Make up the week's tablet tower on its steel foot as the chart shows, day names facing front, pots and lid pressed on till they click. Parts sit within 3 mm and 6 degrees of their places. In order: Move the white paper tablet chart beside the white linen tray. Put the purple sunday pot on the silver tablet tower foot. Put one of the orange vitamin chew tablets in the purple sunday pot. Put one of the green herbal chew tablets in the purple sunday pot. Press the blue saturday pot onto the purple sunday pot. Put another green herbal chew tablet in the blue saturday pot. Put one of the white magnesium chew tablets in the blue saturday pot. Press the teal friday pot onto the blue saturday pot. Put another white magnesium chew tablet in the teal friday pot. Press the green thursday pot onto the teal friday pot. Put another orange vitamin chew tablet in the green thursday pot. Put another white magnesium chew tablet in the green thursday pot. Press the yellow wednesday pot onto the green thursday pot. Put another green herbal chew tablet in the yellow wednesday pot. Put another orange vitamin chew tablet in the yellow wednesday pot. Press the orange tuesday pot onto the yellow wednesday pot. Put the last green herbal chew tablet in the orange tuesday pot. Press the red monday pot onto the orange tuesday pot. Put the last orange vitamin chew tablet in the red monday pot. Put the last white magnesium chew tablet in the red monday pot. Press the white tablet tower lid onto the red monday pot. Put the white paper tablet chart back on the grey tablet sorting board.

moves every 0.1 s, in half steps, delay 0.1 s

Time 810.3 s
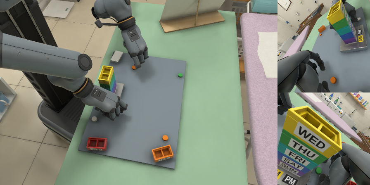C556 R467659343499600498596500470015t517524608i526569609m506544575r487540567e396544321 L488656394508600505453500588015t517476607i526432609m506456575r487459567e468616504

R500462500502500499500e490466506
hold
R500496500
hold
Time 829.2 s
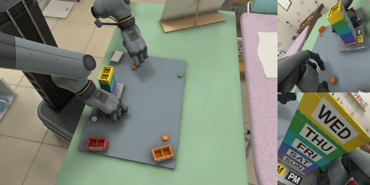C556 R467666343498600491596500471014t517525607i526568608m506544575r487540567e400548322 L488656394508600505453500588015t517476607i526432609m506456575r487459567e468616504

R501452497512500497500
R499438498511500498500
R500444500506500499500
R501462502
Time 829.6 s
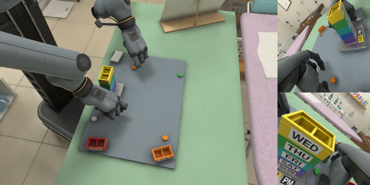C556 R467658342499600499596501471015t517524608i526569609m506544575r487540567e395541321 L488656394508600505453500588015t517476607i526432609m506456575r487459567e468616504

R500484500
hold
R500500500
hold
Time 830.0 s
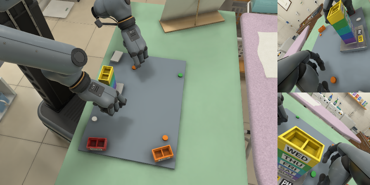C556 R467653342499600500596501471015t517524608i526569609m506544575r487540567e393537322 L488656394508600505453500588015t517476607i526432609m506456575r487459567e468616504

R500502500
R501516502496500500500
R499532503491500501500e523522503
R499548503489500502500e530534503
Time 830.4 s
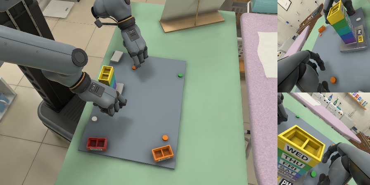C556 R467654343499600499596501471015t517524608i526569609m506544575r487540567e394538322 L488656394508600505453500588015t517476607i526432609m506456575r487459567e468616504

R501554502489500502500
R501542502492500502500
R499528503496500500500
R500518500497500499500
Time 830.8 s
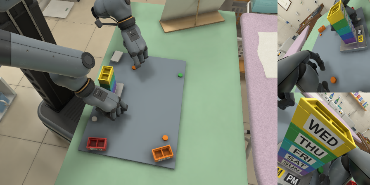C556 R467664343497600492596500471015t517524608i526569609m506544575r487540567e400546322 L488656394508600505453500588015t517476607i526432609m506456575r487459567e468616504

R498514501
hold
R498508501
hold
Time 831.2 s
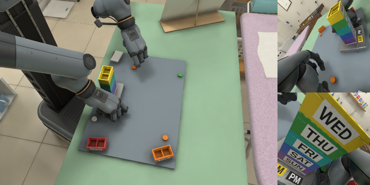C556 R467666343498600491596499471014t517525607i526568609m506544575r487540567e401548322 L488656394508600505453500588015t517476607i526432609m506456575r487459567e468616504

hold
R497492499504500500500
R499476498511500498500
R501452497512500497500
R499438498511500498500
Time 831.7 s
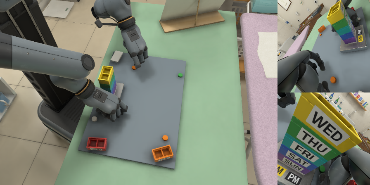C556 R467664343499600495596500470015t517524608i526568609m506544575r487540567e398546322 L488656394508600505453500588015t517476607i526432609m506456575r487459567e468616504

R498446501
R501462502
R500482500
hold
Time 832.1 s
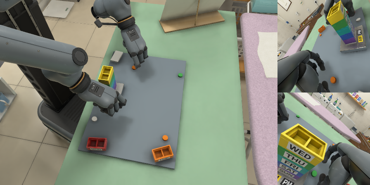C556 R467653343499600499596500470015t517524608i526568609m506544575r487540567e394537322 L488656394508600505453500588015t517476607i526432609m506456575r487459567e468616504

hold
hold
R501516502497500499500
R501534502494500501500
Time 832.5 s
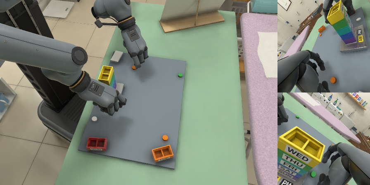C556 R467653343499600499596501470015t517524608i526568609m506544575r487540567e393537322 L488656394508600505453500588015t517476607i526432609m506456575r487459567e468616504

R501550502490500503500
R501554502490500503500
R501544502493500500500
R500530500496500500500
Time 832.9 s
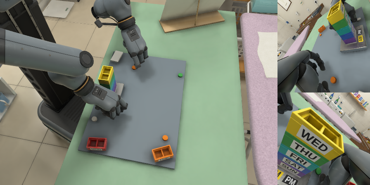C556 R467662343497600494596501470015t517524608i526568609m506544575r487540567e398544322 L488656394508600505453500588015t517476607i526432609m506456575r487459567e468616504

R500518500e511512503
R498512501e509504504
R498510501
hold
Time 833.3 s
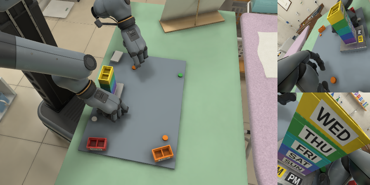C556 R467666343498600492595500470015t517525608i526568609m506544575r487540567e401547323 L488656394508600505453500588015t517476607i526432609m506456575r487459567e468616504

hold
R497494499504500500500
R497476499508500498500
R499452498510500497500
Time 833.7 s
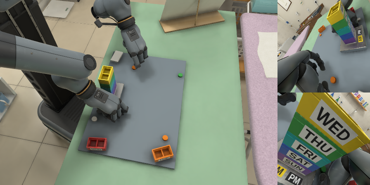C556 R467666343498600493596500470015t517525608i526568609m506544575r487540567e400547322 L488656394508600505453500588015t517476607i526432609m506456575r487459567e468616504

R498438501511500498500
R498444501506498499500
R501462502
R500482500
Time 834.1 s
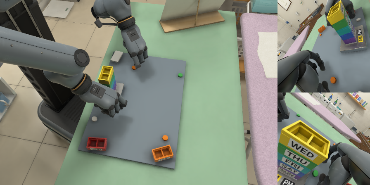C556 R467655343500600499596500471015t517524608i526569609m506544575r487540567e394539322 L488656394508600505453500588015t517476607i526432609m506456575r487459567e468616504

hold
hold
hold
R500516500496500500500
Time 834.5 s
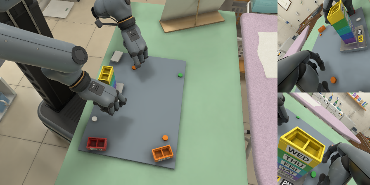C556 R467653343499600499596500471015t517524608i526569609m506544575r487540567e394537322 L488656394508600505453500588015t517476607i526432609m506456575r487459567e468616504

R501536502492500502500
R501550502492502502500
R500554500492500502500
R500544500494500501500
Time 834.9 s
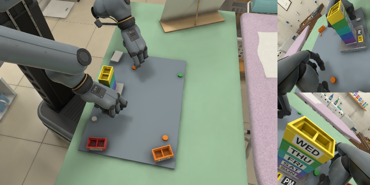C556 R467659343498600495596500471015t517524608i526569609m506544575r487540567e397542322 L488656394508600505453500588015t517476607i526432609m506456575r487459567e468616504

R499528503496500500500
R500518500
R500514500
R498510501498500501500
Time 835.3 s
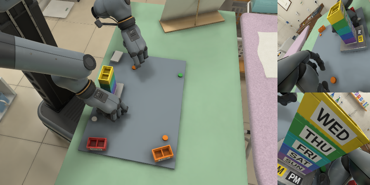C556 R467666343498600492596500471015t517524608i526568609m506544575r487540567e400548322 L488656394508600505453500588015t517476607i526432609m506456575r487459567e468616504

hold
hold
R497494499506500499500
R496476498512500497500e481476495
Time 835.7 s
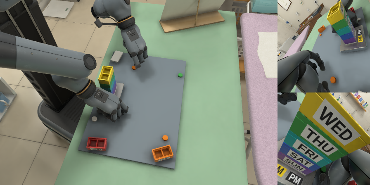C556 R467666343498600491596500471014t517525607i526568608m506544575r487540567e401548322 L488656394508600505453500588015t517476607i526432609m506456575r487459567e468616504

R501452497512500497500
R501436497511500498500e465456495
R500444500506500499500e460470491
R498462501
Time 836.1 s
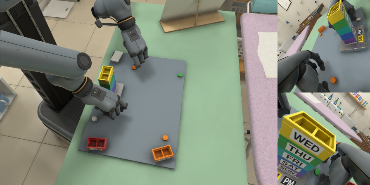C556 R467658343499600499596500471015t517524608i526568609m506544575r487540567e395541321 L488656394508600505453500588015t517476607i526432609m506456575r487459567e468616504

R500482500
hold
hold
hold
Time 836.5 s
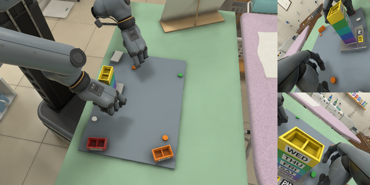C556 R467653343500600500596500471015t517524608i526568609m506544575r487540567e392538321 L488656394508600505453500588015t517476607i526432609m506456575r487459567e468616504

R500516500496500500500
R500534500492500502500
R499550503490500503500
R501554502489500502500
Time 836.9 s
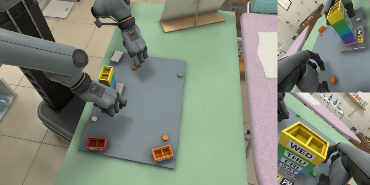C556 R467656343499600497596500471015t517524608i526568609m506544575r487540567e394541321 L488656394508600505453500588015t517476607i526432609m506456575r487459567e468616504

R501544502491500501500
R498528501494500501500
R498518501
R498514501
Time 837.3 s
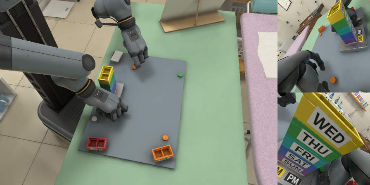C556 R467666343497600491596500471015t517524608i526568609m506544575r487540567e398548321 L488656394508600505453500588015t517476607i526432609m506456575r487459567e468616504

R498510501
hold
hold
R499494498506500499500
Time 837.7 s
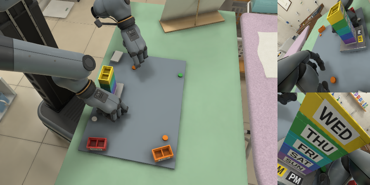C556 R467666343498600491596499471014t517525607i526568608m506544575r487540567e399549321 L488656394508600505453500588015t517476607i526432609m506456575r487459567e468616504

R499476498511500498500
R499452498512500497500
R497436499510500497500
R498444501506500499500
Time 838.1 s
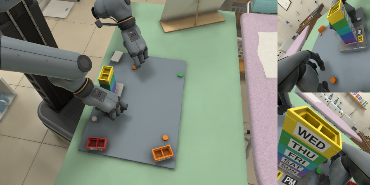C556 R467660343499600498596500470015t517524608i526568609m506544575r487540567e395545320 L489656394508600505453500588015t517476607i526432609m506456575r487459567e468616504

R500464500e495466508
R503484501
R502496499
hold
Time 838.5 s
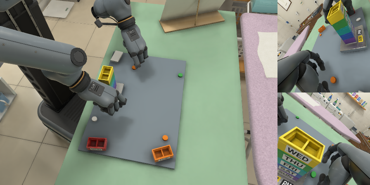C556 R467653343500600500595500470015t517524608i526568609m506544575r487540567e392538321 L488656394508600505453500588015t517476607i526432609m506456575r487459567e468616504

hold
R498516501496500500500
R499534503491500501500
R501548502490500503500
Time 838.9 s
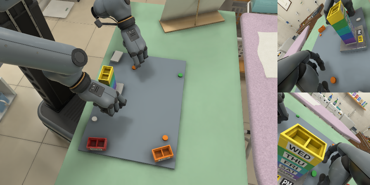C556 R467655343499600498596500470015t517524608i526568609m506544575r487540567e393539321 L488656394508600505453500588015t517476607i526432609m506456575r487459567e468616504

R500552500490500503500
R500542500491500501500
R498528501
R498518501497500499500
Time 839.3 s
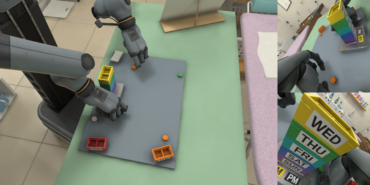C556 R467665343498600491596500471015t517524608i526568609m506544575r487540567e398547321 L489656394508600505453500588015t517476607i526432609m506456575r487459567e468616504

R500514500
R500508500
R498508501
hold
hold
